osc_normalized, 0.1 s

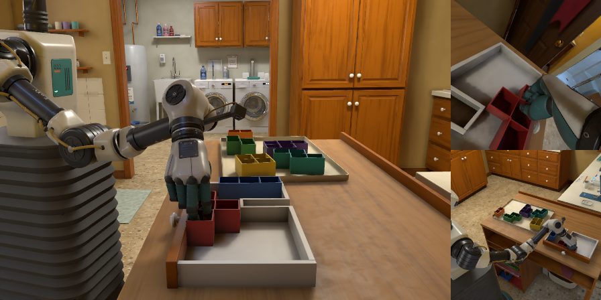R 646 -354 43, 8 -1 -100, 33 -94 3, 0, tips 15 39 124, 22 52 126, 2 51 124, -10 40 62, -21 38 54. Base. Camera 845 -907 314, -26 93 -25, 96 27 -1

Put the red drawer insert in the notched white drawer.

[0.000, 0.000, 0.000, 0.000, 0.000, 0.000, 0.95, 0.000, -0.013, 0.001, -0.001, 0.018, 0.004, -0.004, 0.014, 0.001, 0.000, 0.000, 0.000, 0.000, 0.000, 0.000, 0.000, 0.000, 0.000]
